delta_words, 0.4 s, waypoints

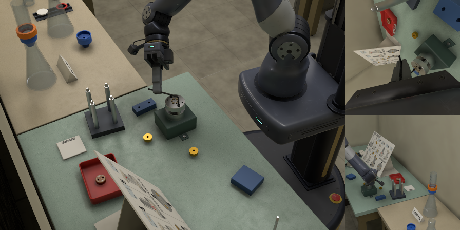R -60 869 947, 1 52 -86, 22 83 51, 3. Base. Camera 1009, -1 72 70, 100 2 0

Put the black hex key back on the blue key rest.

R left 2 up 1 near 3 ccw 5 close 3 B500500500
